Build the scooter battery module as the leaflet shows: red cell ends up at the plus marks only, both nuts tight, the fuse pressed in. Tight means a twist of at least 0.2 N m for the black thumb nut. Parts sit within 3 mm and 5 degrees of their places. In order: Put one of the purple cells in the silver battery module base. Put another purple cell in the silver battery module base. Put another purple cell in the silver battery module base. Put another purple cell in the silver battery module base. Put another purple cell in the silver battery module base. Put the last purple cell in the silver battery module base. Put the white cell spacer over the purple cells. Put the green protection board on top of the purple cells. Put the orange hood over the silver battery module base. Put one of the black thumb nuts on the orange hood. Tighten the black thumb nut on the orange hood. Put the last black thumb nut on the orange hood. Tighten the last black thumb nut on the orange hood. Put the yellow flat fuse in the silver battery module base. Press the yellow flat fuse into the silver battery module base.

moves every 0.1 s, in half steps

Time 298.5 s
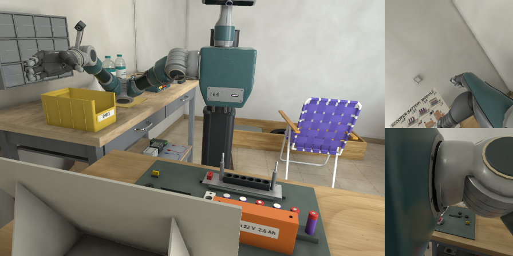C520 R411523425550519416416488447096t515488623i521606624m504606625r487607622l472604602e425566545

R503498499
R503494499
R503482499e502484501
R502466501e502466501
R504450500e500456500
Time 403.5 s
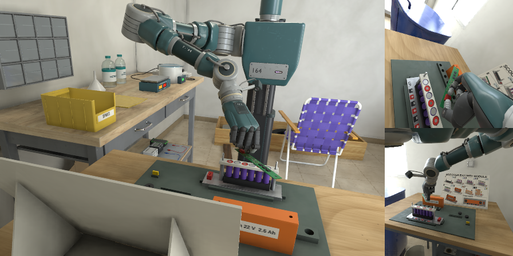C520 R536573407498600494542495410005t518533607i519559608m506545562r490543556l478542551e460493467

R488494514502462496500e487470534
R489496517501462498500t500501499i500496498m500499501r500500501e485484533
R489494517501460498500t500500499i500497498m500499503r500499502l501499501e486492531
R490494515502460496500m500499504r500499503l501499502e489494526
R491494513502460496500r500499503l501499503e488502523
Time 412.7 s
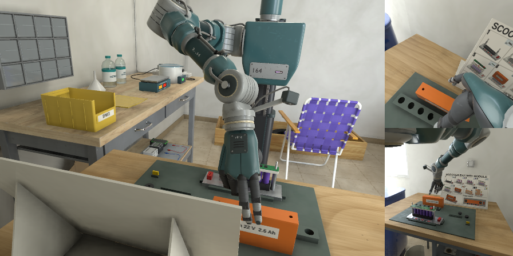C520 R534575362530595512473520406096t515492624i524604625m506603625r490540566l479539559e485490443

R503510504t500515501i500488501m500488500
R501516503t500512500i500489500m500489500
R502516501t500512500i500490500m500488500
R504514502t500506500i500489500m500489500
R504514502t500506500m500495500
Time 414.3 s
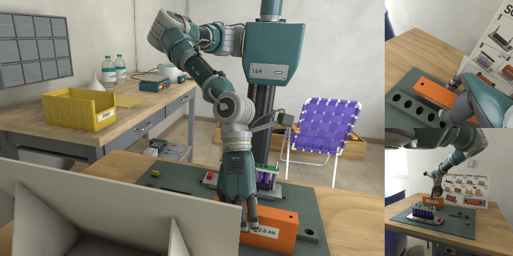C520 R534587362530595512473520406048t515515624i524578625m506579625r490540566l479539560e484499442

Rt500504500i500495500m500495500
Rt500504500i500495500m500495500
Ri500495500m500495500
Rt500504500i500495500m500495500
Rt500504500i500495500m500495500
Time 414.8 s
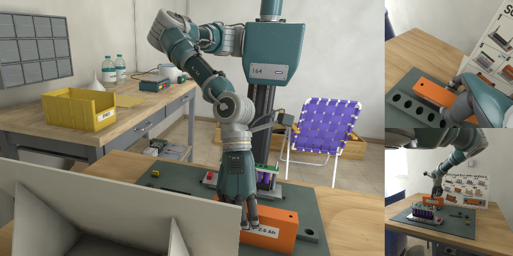C520 R534587362530595512473520406036t515520624i524571625m506571625r490540566l479539560e484499442

Rt499500500i500499500m500499500
R504500502t500508499i500497499m500497499r500500499l500500499
Rt501516496i499493498m500494497r500500497l501500497
Rt502522494i499490497m500491496
Rr500500497l501501497
R504496502t502521495i499489498m499489497r500500497l501500497
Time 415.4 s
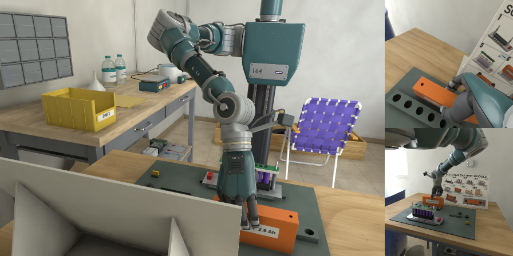C520 R534587362530595512473520406032t515523624i524570625m507570625r490540563l479539557e485499442

R504482502r500500497
R503464506r500500497l500500498
R506448526
R511442551i499488497r500501497l500500498
R515442574e468448535
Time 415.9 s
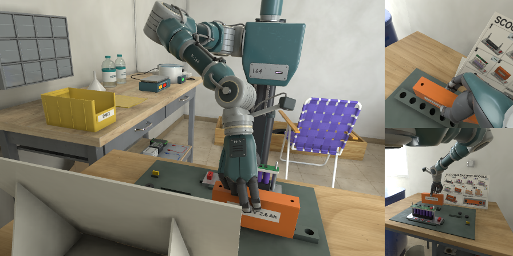C520 R535579365530595511473520406032t516523624i524570626m506570625r490540560l479540554e481493445

R517448591l500501498e468446539
R520452599r499501498e468450544
R520454599e469458545
R520452599e471462546
R521452597502502501500r500502499l500501499e474464545
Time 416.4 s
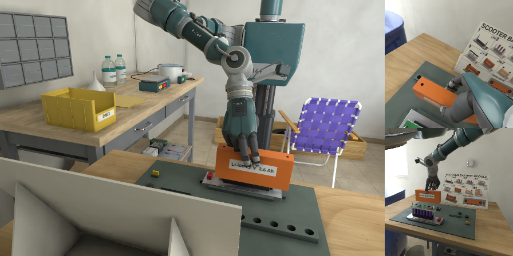C520 R539566389530595511473519406032t515523624i524569626m506570625r490541557l479541552e472480457

R521452597e476466544
R520458594e479470543
R516484572e486486526
R510510544e491504509
R506516519e496508500
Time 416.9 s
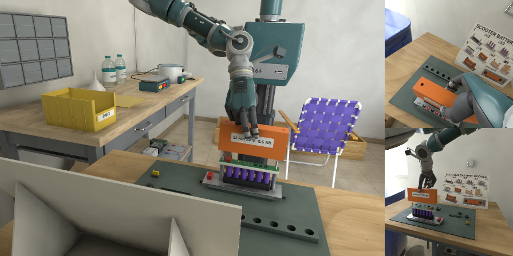C520 R542558411530595510472519406032t516523624i524569626m506570625r490543556l478541551e468474465

hold
hold
hold
R501512503496500500500
R502526501491500500500
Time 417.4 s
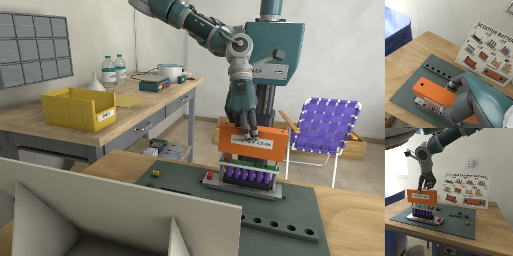C520 R543560412530595510472519406032t516523624i524569626m506570625r490543556l478541551e467475465

R502534501493500501500
R502534501
R502536501
R502538501e502524488
R502538501e502524488
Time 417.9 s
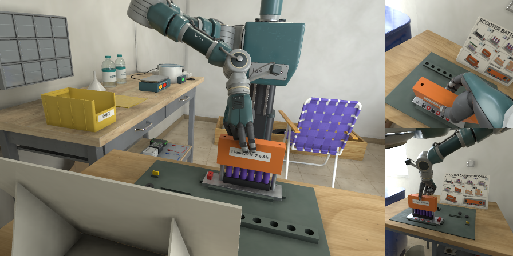C520 R542570412530595507472516405032t516523624i524569626m506570625r490543556l478541551e467483461

R504540502e499528488
R504540502e499532488
R502538501e501530489
R502522501e497518496
R503508504e501508498
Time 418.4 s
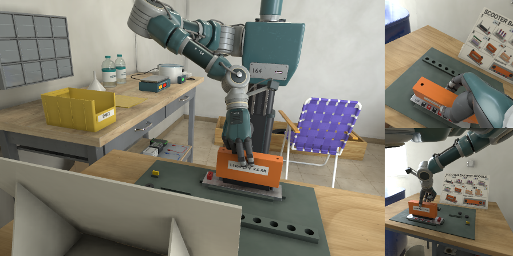C520 R542579411530595507472516405032t515523624i524569626m506570625r490543556l478541551e467490458

hold
hold
R502504501497500501500
R502510501
R502514501
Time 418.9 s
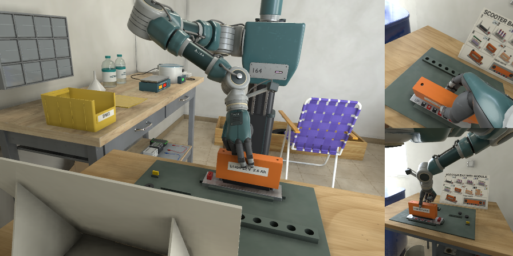C520 R542580412529595506472515405032t516523624i524569626m506570625r490543556l478541551e467491458

R502514501
R502512501
R504512502
R504508502
hold
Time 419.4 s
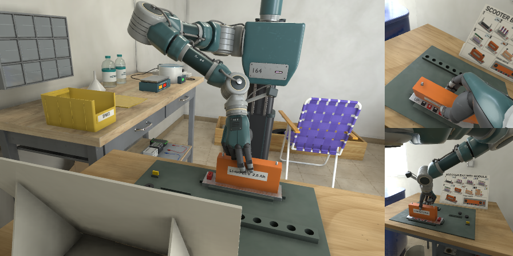C520 R542584412529595506472515405031t515523624i524569626m506570625r490543556l478541551e467494457

hold
Rt501510498i499494499m500495499
Rt500499500i500499500m500499500
Ri500501500m500501500
Rt500499500i500502500m500502500
Rt500499500i500502500m500502500
Rt500498500i500503500m500503500
Rt500492500i500509500m500508500r500499504l500499503
Rt500493500
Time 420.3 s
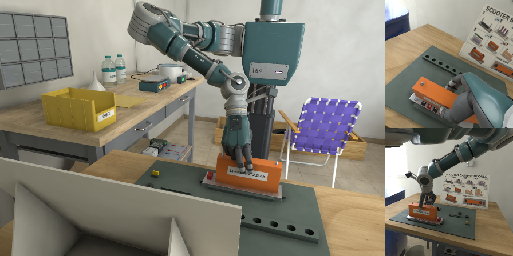C520 R542584412529595506472515405039t515519624i524573626m506573626r490543556l478541551e467494457

Rr500498507l501498506
Rl500499504
Rr500500503l500500502
Rr500500502l500500502
Rr500500502
R502498501
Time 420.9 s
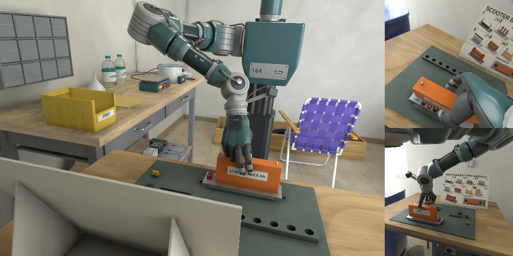C520 R542584412529595506472515405052t515513624i524580626m506580626r490541564l478539558e467494457

R502490501l501500501
R502474501r500499501l501500501
R500452500500498500500e496458516
R497432501500494500500l500500501e498440524
R488438498499486502500e485454537
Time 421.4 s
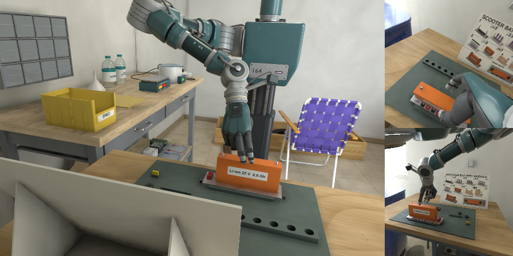C520 R541573411529595507475514404052t515513624i524580626m506580626r490540566l479539559e467486460

R472468492497474505500e469490545
R459498487497466505500e461518547
R457510486497464505500e463526544
R459512487494464506500e470524539
R460512490494464506500e474522536
